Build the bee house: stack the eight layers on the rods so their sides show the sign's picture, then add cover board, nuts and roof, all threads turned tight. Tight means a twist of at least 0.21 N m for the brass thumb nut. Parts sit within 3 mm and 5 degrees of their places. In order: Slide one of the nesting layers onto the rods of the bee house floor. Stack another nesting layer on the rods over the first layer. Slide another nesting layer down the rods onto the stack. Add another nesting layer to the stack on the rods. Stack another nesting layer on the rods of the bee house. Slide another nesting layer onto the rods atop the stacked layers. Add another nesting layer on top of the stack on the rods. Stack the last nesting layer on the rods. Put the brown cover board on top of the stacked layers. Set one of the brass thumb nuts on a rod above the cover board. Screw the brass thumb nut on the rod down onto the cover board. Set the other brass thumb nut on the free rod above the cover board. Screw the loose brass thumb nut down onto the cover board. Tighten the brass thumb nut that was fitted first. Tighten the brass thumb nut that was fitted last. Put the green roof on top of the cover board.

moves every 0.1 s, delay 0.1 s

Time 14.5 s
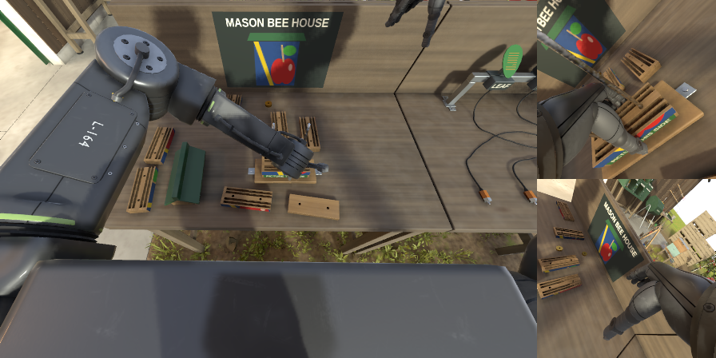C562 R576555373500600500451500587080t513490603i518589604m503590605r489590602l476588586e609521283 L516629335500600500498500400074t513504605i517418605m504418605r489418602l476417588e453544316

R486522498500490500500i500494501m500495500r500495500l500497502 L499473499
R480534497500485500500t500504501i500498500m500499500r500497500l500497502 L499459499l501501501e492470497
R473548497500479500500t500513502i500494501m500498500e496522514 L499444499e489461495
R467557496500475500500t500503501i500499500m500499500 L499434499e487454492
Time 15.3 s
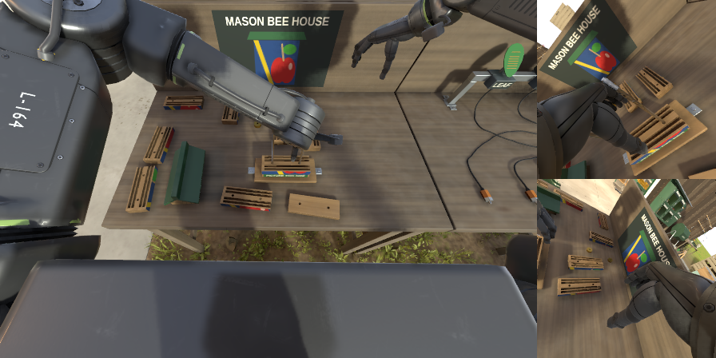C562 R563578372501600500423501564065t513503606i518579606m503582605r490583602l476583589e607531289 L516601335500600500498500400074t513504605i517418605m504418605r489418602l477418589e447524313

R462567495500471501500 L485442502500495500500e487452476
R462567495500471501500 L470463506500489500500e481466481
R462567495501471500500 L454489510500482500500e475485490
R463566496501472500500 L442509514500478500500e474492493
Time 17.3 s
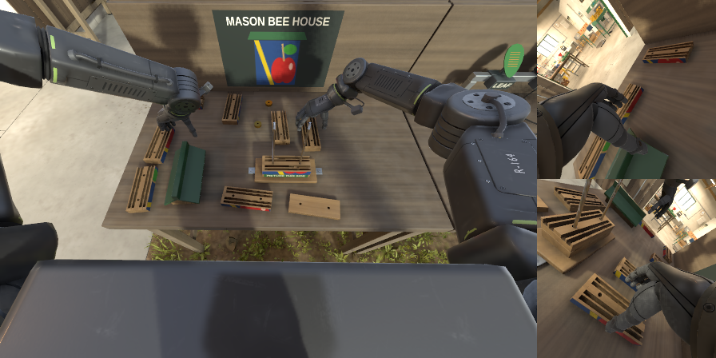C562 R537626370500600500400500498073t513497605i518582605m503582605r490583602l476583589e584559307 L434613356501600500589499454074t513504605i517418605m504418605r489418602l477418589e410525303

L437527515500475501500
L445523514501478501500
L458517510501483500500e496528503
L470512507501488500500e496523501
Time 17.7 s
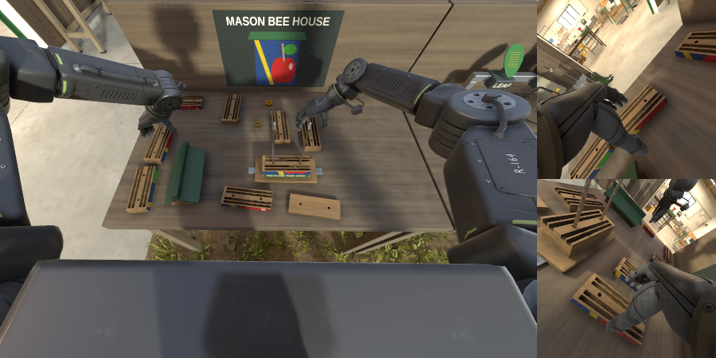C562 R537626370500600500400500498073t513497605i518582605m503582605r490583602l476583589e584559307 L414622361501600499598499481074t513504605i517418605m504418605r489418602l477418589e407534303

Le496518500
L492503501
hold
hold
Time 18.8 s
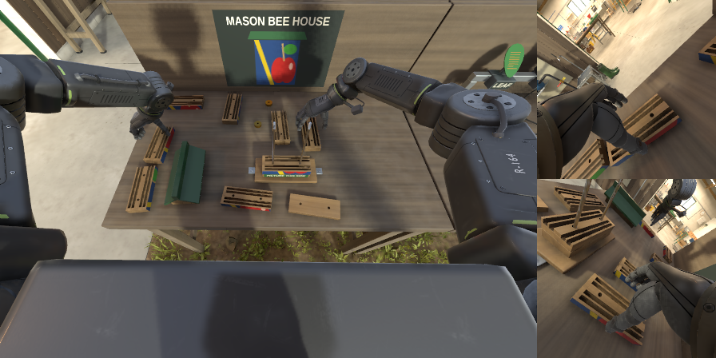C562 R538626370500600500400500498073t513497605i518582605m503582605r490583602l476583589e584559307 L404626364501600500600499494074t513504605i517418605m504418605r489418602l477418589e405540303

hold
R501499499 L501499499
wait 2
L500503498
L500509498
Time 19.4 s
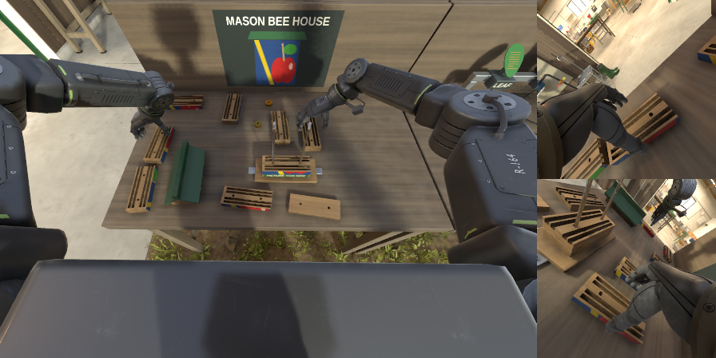C562 R538626370500600500400500498073t513497605i518582605m503582605r490583602l476583589e584559307 L405626364501600500600499494074t513504605i517418605m504418605r489418602l477418589e406540303

L500518498500499501500
L500524498
L500525498
L500520498t500497500i500503500m500503500r500502500l500503501
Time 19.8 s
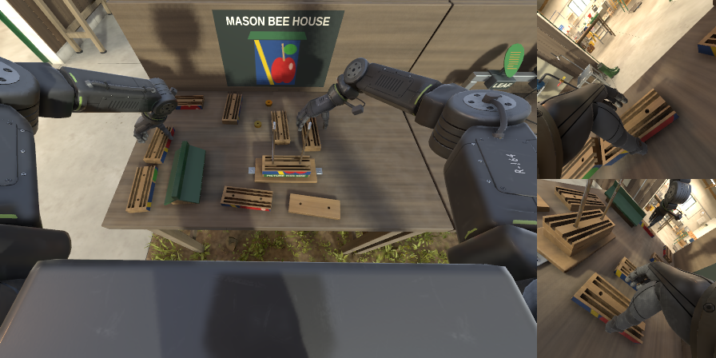C562 R538626370500600500400500498073t513497605i518582605m503582605r490583602l476583589e584559307 L404632364500600500600500495074t513504605i517418605m504418605r489418602l477418589e407543304

L500513498t500492500i500509500m500509500r500508500l500508503
Lt500488500i500512500m500513500r500512500l500512502
Lt500489500i500512500m500512500r500511500l499505501
Lt500495500i500505500m500505500r500505500l499503500
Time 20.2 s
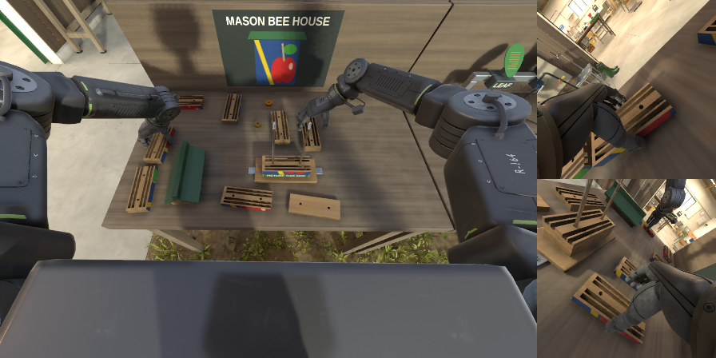C562 R538626370500600500400500498073t513497605i518582605m503582605r490583602l476583589e584559307 L404636364500600500600500495059t513497605i517426605m504426605r489425602l478427592e408546305

L501499499t500494500i500502500m499500500r500504500l499499500
Lt500481499i500507500m500502500r500501500
Lt501470496i500513499m500506499r500503500l500501500
L500498499t501468495i500515499m500508499l500501500
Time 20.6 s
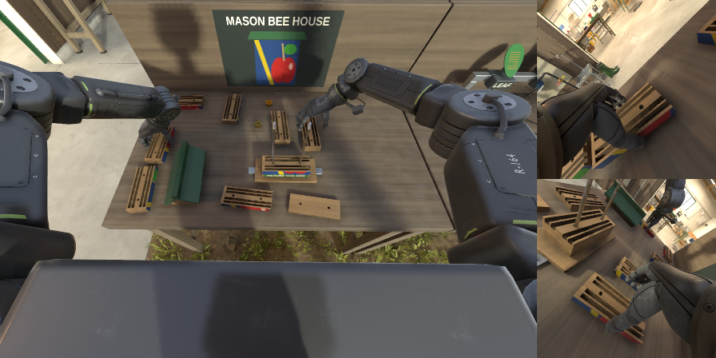C562 R538626370500600500400500498073t513497605i518582605m503582605r490583602l476583589e584559307 L404636364500600500600500495054t513495605i517429605m503428605r489429602l477428592e408546305

L500494499t501468494i500517498m500510499
L501486499500501500500t501469494i500518498r501504499l500501500
L505473498500505500500
L512461496500511500500m501510498
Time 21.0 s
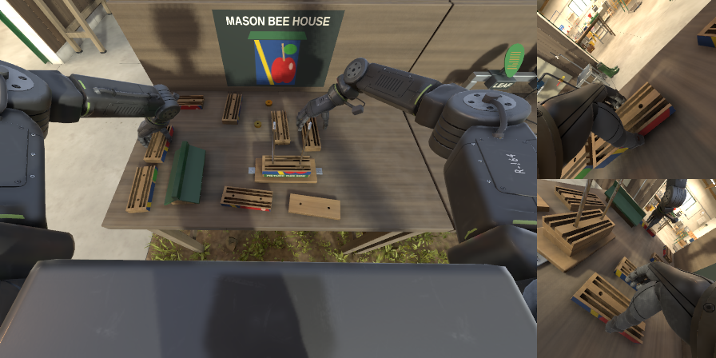C562 R538626370500600500400500498073t513497605i518582605m503582605r490583602l476583589e584559307 L404634364500600500600500494052t514493605i518428605m503428605r489428602l477429592e408546305

L526452492500517500500
L540449488500521500500e492462489
L552450485500523500500e498464492
L559454483500524500500e504466495
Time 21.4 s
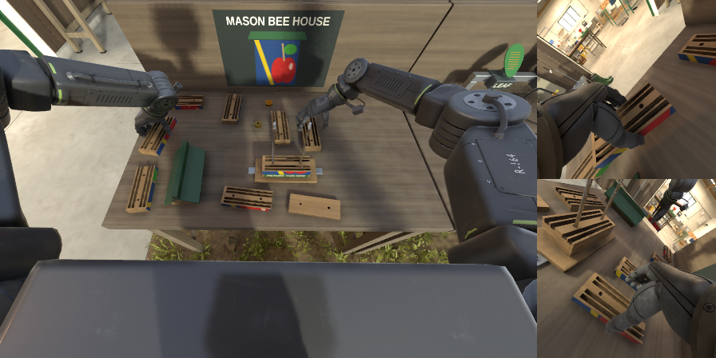C562 R538626370500600500400500498073t513497605i518582605m503582605r490583602l476583589e584559307 L411622362500600500598500480052t514493605i518429605m504429605r490429602l477429592e404536301

L564458482499524500500e509472499
L567462481499523500500e515472502
L568464481499523500500e524466504
L569465481500523500500e530464505
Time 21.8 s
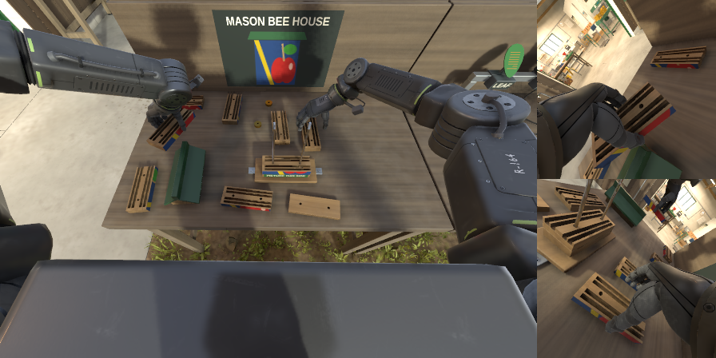C562 R538626370500600500400500498073t513497605i518582605m503582605r490583602l476583589e584559307 L432608357500600500589501454052t514493605i518429605m504429605r490429602l477429592e405526300

L569465481499523500500t499469494l500501500e537459504
L569465481499523500500e538462502
L569466480499523500500e537467501
L568466480499523499500e539468499
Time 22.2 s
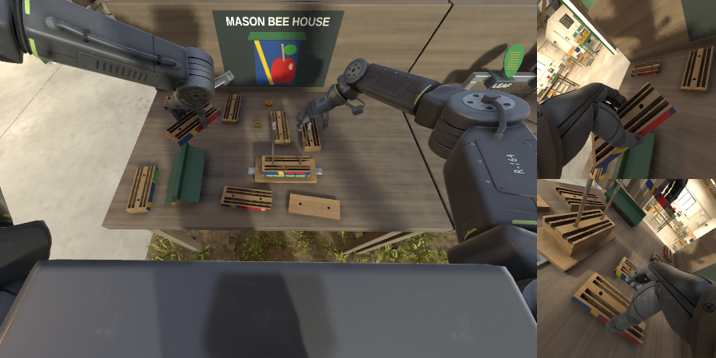C562 R538626370500600500400500498073t513497605i518582605m503582605r490583602l476583589e584559307 L453597352499600500575501434052t513493605i518429605m504429605r490428602l477429592e415515301

L568466480500522499500e541468496
L568466481500522499500e540471495
L569466481500523500500e538477496
L569466481499523500500e535482496
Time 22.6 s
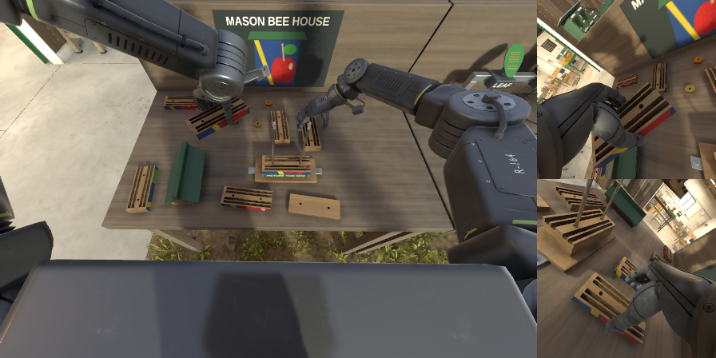C562 R538626370500600500400500498073t513497605i518582605m503582605r490583602l476583589e584559307 L474587346500600501557501418052t513493605i518429605m504429605r490428602l477429592e426504300

L569467480499523500500e534485497
L569468480499524499500e533488497
L570471480500525499500e533491498
L570477480500527499500e533496500
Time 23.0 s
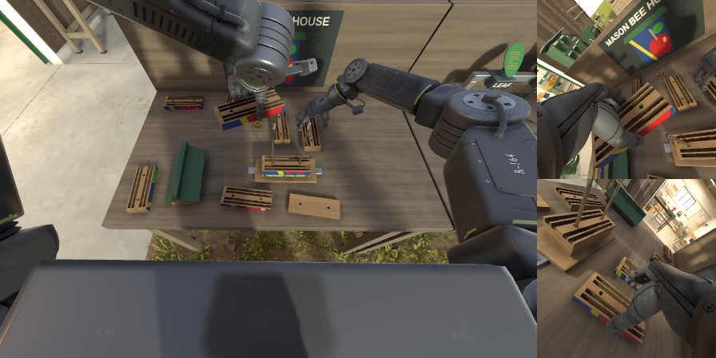C562 R538626370500600500400500498073t513497605i518582605m503582605r490583602l476583589e584559307 L495577340499600500535500406052t513493605i518429606m504429605r490428602l477429592e437498299

L564490482500528499500e530503504
L553504485499527499500e523513511
L536514490500520499500e514517514
L519517494500513499500e507516513
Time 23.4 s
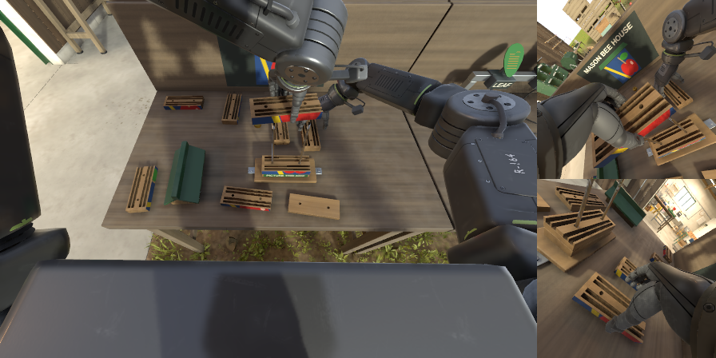C562 R538626370500600500400500498073t513497605i518582605m503582605r490583602l476583589e583559307 L514574335499600500507500400052t513493605i518429606m504429605r490428602l477429592e446498299

L507513497
hold
hold
hold
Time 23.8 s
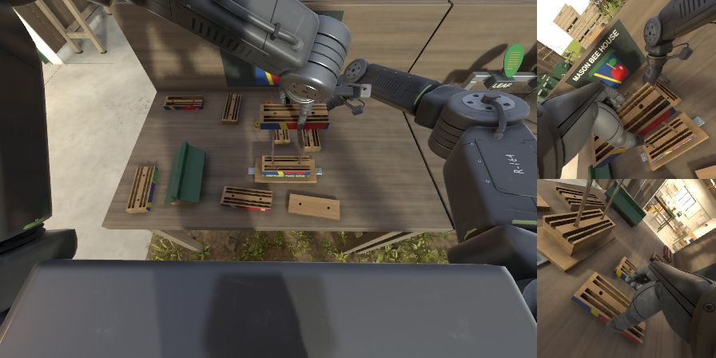C562 R538626370500600500400500498073t513497605i518582605m503582605r490583602l476583589e583559307 L517578335500600500499500400052t513493605i518429606m504429605r490428602l477429592e448502302

Ll501502500
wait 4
L498500499
hold
hold
hold
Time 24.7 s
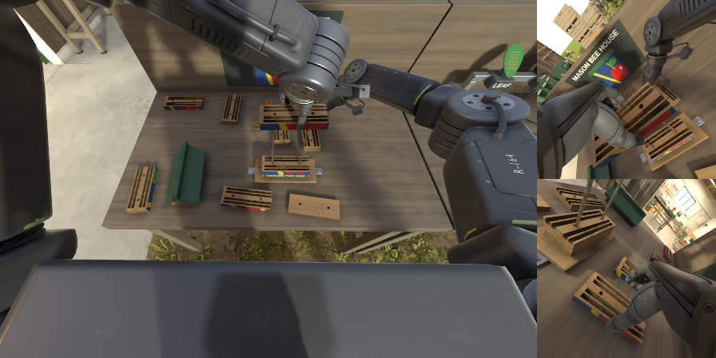C562 R538626370500600500400500498073t513497605i518582605m503582605r490583602l476583589e583559307 L517578335500600500499500400052t513493605i518429606m504429605r490428602l478430592e448502302

hold
L498502499500501500500t501469494r500505500l499502500
L498504499
L498506499500502500500
L498507499l500503500
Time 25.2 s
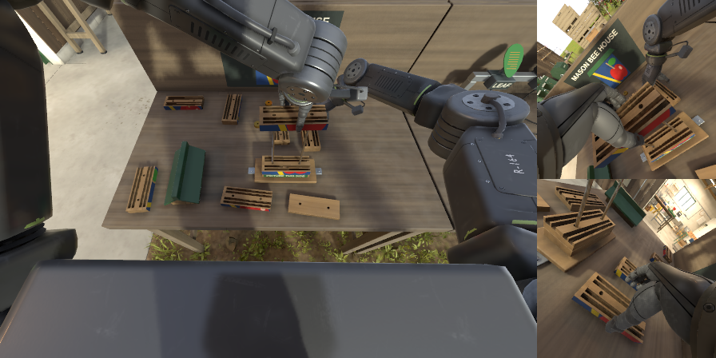C562 R538626370500600500400500498073t513497605i518582605m503582605r490583602l476583589e583559307 L517579335500600500498500400052t513493605i518429605m504429605r489429602l477431591e448502302

L499506498
L499505498
L499503498
L499502499
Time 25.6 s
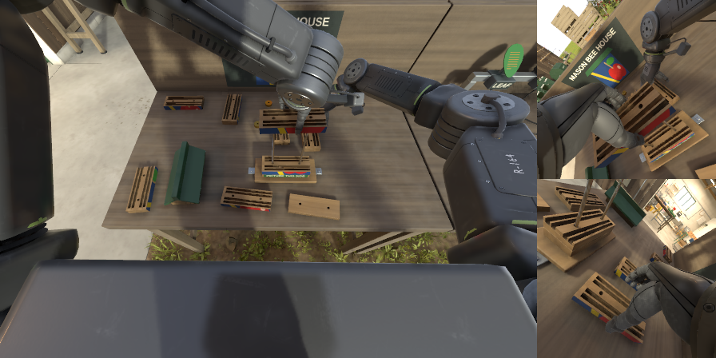C562 R538626370500600500400500498073t513497605i518582605m503582605r490583602l476583589e583559307 L517581335500600500497500400052t513493605i518429605m504429605r489429602l477432591e448503303

Ll500500501
hold
hold
L499504499
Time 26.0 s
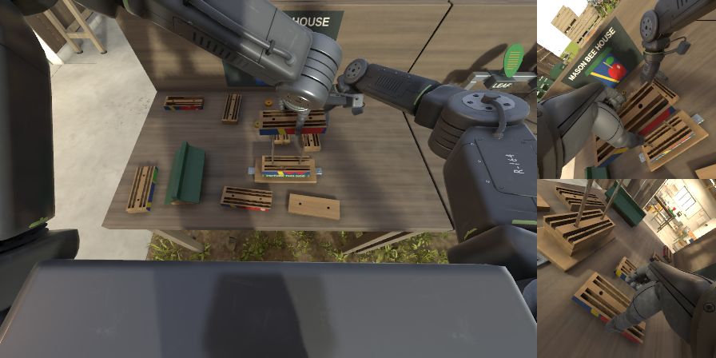C562 R538626370500600500400500498073t513497605i518582605m503582605r490583602l476583589e583559307 L517582335500600500497500400052t513493605i518429605m504429605r489429602l477432592e448504303

L499510499t500469494l500499500
L499522499
L499533499
L499544498e507532517
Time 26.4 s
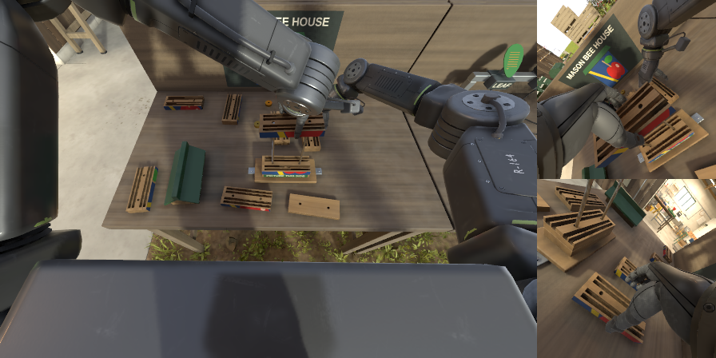C562 R538626370500600500400500498073t513497605i518582605m503582605r490583602l476583589e583559307 L517586335500600500497500400052t513493605i518429606m504429605r489429602l477431592e449505304

L499551498e507539519
L499555498
L499556498e507547518
L499555498e505550517
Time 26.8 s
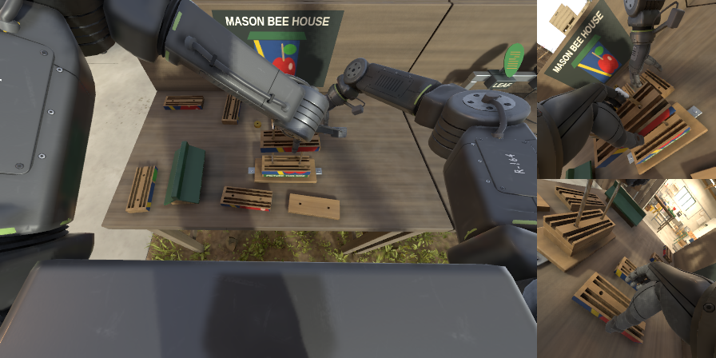C562 R538626370500600500400500498073t513497605i518582605m503582605r490583602l476583589e584559307 L517601335500600500497500400052t513493605i518429605m504429605r489429602l477431592e451515309

R499500498 L499553498
R498503499 L499545498
R498509499 L499536499
R498518499 L499525498
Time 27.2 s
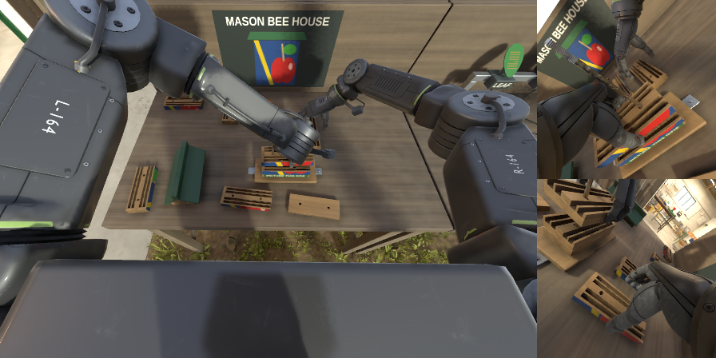C562 R538626370500600500400500498073t513497605i518582605m503582605r490583602l476583589e583559307 L517617335500600500497500400052t513493605i518429606m504429605r489429602l477431592e453529314

R498525499 L499518499t499476497i499513499m500508499r500503500e500519503
R499526499 Lt500492500i500505500m500503500r500501500e499513502
R498521499t500501500i500496500m500497500r500497500l500499500 L499505499t500501500i500499500m500499500r500499500l500499500
R499514498t500507500i500491500m500492500r500492500l501495502 Lt500501500
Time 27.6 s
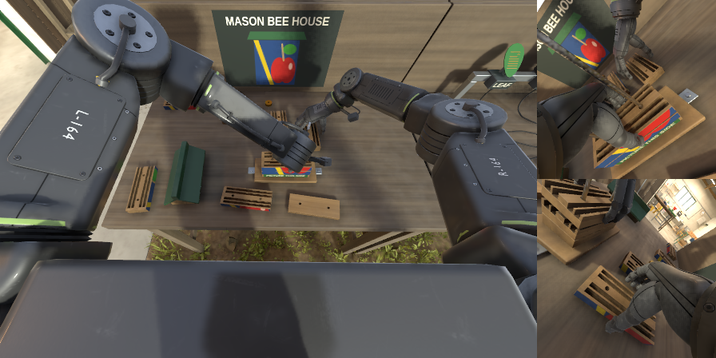C562 R537634371500600500400500498073t513497605i518582605m503582605r490583602l476583589e580564307 L517623335500600500497500400054t513495605i518429606m504428606r489428602l477431592e454535315

Rt500511500i500487500m500488500r500488500l501493503 Lt500501500i500498500m500498500r500498500
Ri500489500m500488500r500488500l500490503 Lt500501500i500497500m500497500r500497500l500497500
Rt500509499i500495500m500495500r500495500l500491501 Lt500505500i500494500m500494500r500494500l500495500
Rt500504500m500500499r500498500l500493500 Lt500508500i500492500m500492500r500491500l500491497
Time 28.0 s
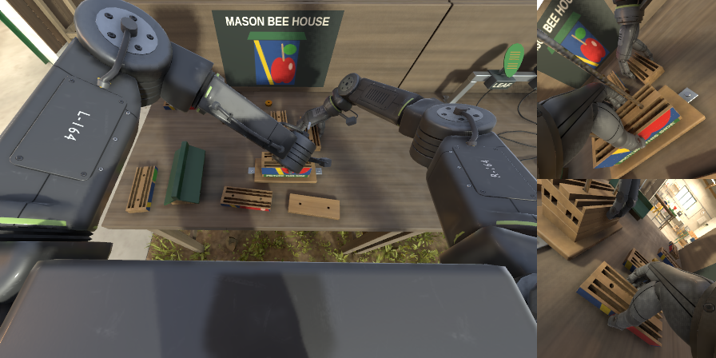C562 R537636371500600500400500498055t513504605i518571605m503571605r490571602l477573592e579566307 L517623334500600500497500400059t513497605i518425606m504426605r489426602l477428592e454536315

Rt501517500i500493500m500498500 Lt500506500m500493500l500492497
Rt501528497i500486499m500494499r500497500 Ll500494497
Rt501531495i500484498m500493499l500497501 Ll499495498
Rt500531494i500482498m500491499r500496500
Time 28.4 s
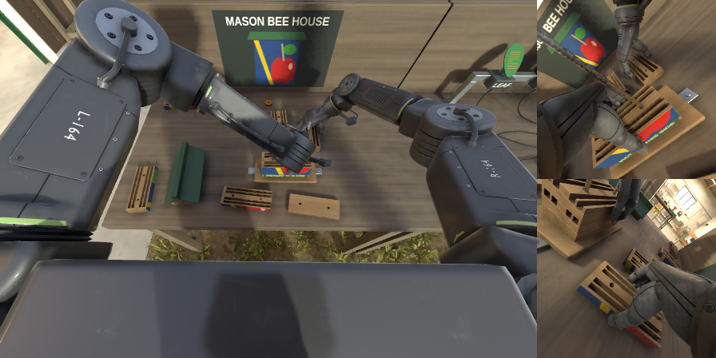C562 R537636371500600500400500498053t514505605i518571605m503571605r490571602l477570591e579566307 L517623335500600500497500400073t513504605i518418606m504418606r489418602l477421590e454536315

hold
Rl501498500 Ll500498499
Rl501499500 L499499499
L499494499
L499488499
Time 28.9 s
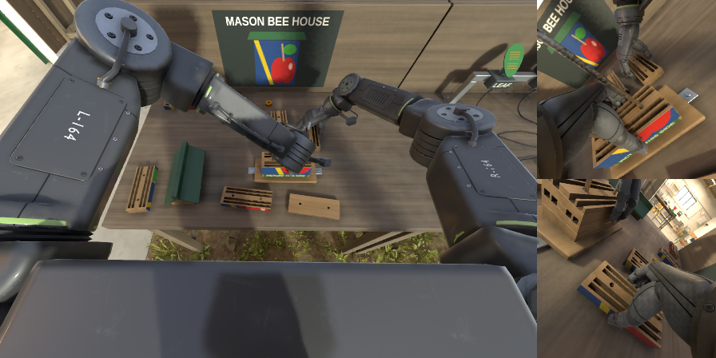C562 R537636371500600500400500498052t514506605i518571605m503571605r489571602l477570592e579566307 L516623335500600500497500400073t513504605i518418606m504418606r489418602l477418589e454536315

L499475499
R499498499 L499463499
R499494499 L499448499
R499487499 L499438499e486461491
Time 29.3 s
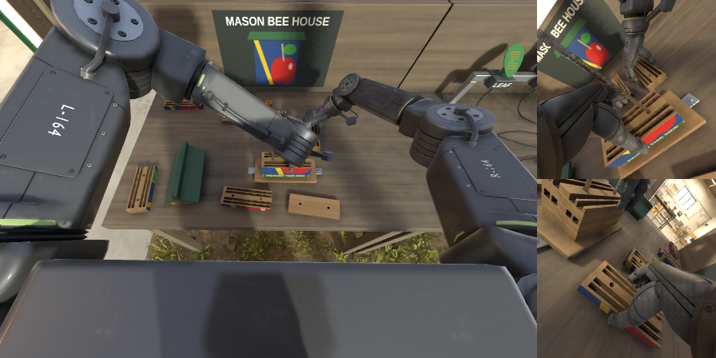C562 R537636371500600500400500498052t514506605i518571605m503571605r489571602l477570592e579566307 L516616335500600500497500400073t513504605i518418606m504418606r489418602l477418589e452533315

R499474499501505500500t498531495 L499431499e486457488
R500461498500512500500 L500428498e487454484
R500447498500520500500 L500426498e489449479
R500437498500526500500 L498427498e488450476
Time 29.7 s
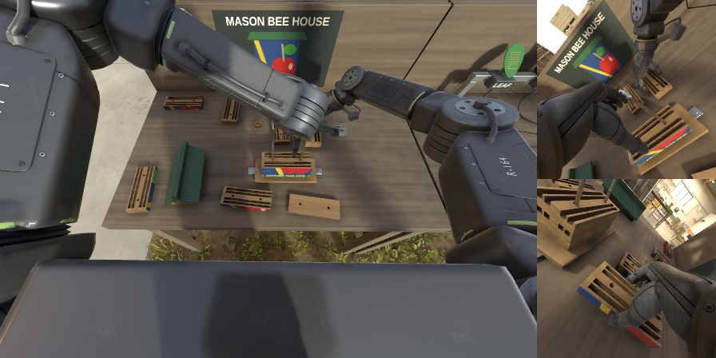C562 R538629371500600500400500504052t512506605i518570605m503571605r489571602l477570592e583562307 L517595335500600500497500400073t513504605i518418606m504418606r489418602l477418589e448520311

R499430497500530500500e533448486 L486432499e477457476
R497427496500533501500e528444485 L471439499e466460473
R494427492500535501500e523440483 L456446499e455464470
R491428488500536501500e516436482 L447451499e448471468
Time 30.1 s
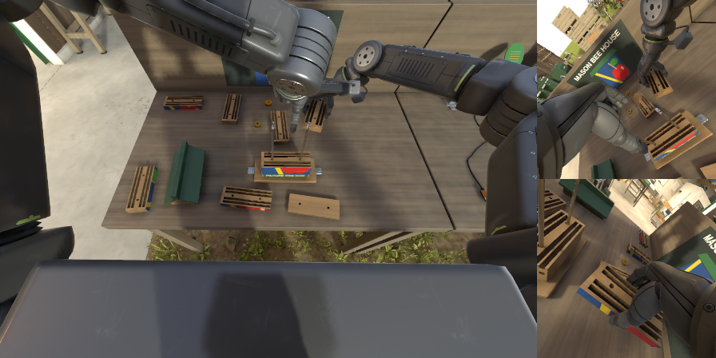C562 R537608371501600500406501535052t512505605i518570605m503571605r489571602l477570592e593547303 L512574335500600500497500400073t513504605i518418606m504418606r489418602l477418589e441505304

R487432482500537501500 L442453499e443480468
R483437476500538501500t501532494r501496499l500498500e501434480 L442454499e442487467
R478445469500538501500e498443481 L441455499e446487462
R472453462500538501500e494453483 L442457499e450490461
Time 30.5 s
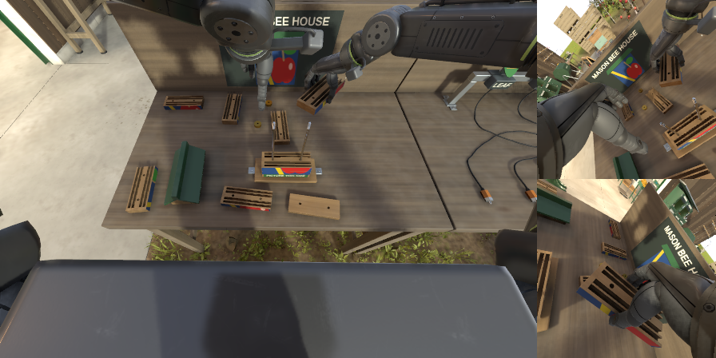C562 R534587366501600500427500568052t512505605i518570605m503571605r490571602l477570592e598526297 L495560335500600500497500400073t513504605i518418606m504418606r489418602l477418589e425497294

R466463454500537501500e491465489 L447460499
R461471449500537501500l500497501e483469495 L454465499
R458480445501537501500 L464473500
R458487445501536500500 L475481500
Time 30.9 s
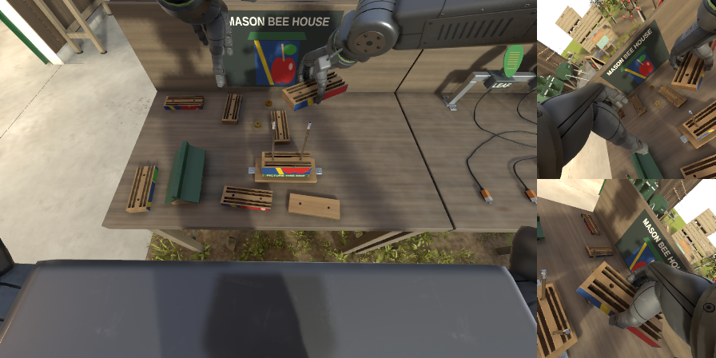C561 R525577354501600500454501589052t512505605i518570605m503571605r490571602l477570592e596513292 L481549335501600500497500400073t513504605i518418606m504418606r489418602l477418589e410495283

R463496450501533500500 L485489500
R470503459500529500500l500499500 L493494499
R481509473500522501500
R490512484500514501500
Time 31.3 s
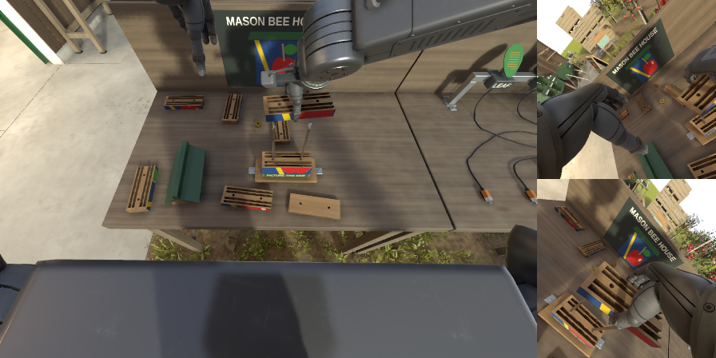C561 R513575337501600500492500600052t512505605i518570605m503571605r490571602l477570592e585504294 L474544335500600500497500400073t513504605i518418606m504418606r489418602l477418589e405496279

R496510493
hold
hold
R500500498
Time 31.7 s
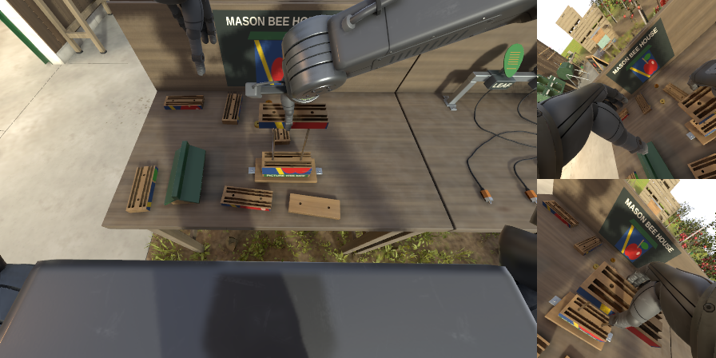C562 R511578335500600501501499600052t512506605i518570605m503571605r490571602l477571592e579504296 L474544335500600500497500400073t513504605i518418606m504418606r489418602l477418589e405496279

Re497497499
hold
hold
hold
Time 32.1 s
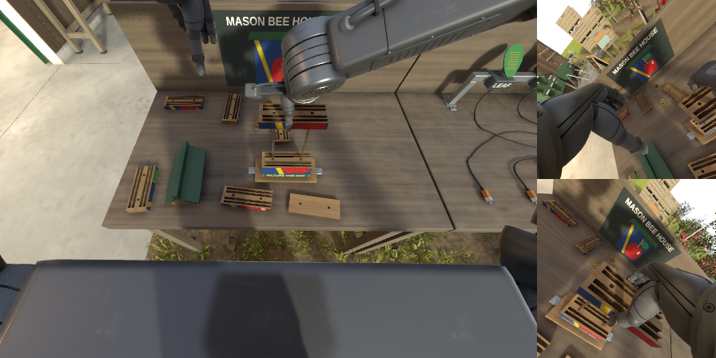C561 R511578335500600500501500600052t512506605i518570605m503571605r490571602l477571592e579503296 L474544335500600500497500400073t513504605i518418606m504418606r489418602l477418589e405496279

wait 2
L501500499
L502500499
hold
Rt502531494i499483497r500496500l500498500
L501499498
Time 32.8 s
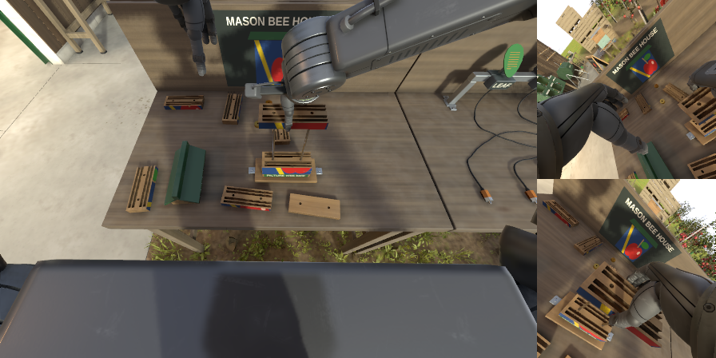C562 R511578335500600500501500600052t512506605i518570605m503571605r490571602l477571592e579503296 L475544335500600500497500400073t513504605i518418606m504418606r489418602l477418589e405496279

hold
hold
Ri500483498m501492499l501497500
R501501499
R501504500500499500500t499531495
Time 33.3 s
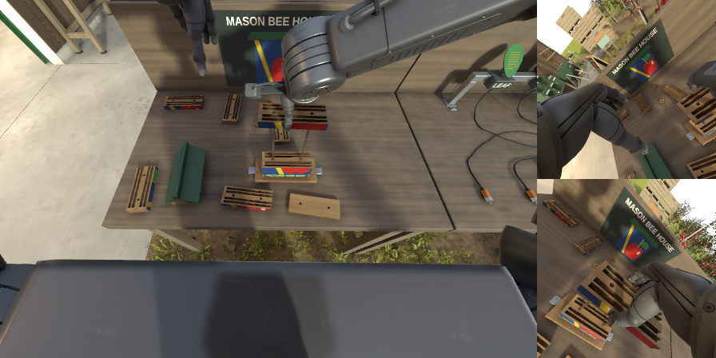C561 R511578335500600500501500600052t514506605i517570605m503571605r490570602l477570592e579503296 L475544335500600500497500400073t513504605i518418606m504418606r489418602l477418589e405496279

R502506500500498500500
R502508500
R502508499500498500500
R501507499
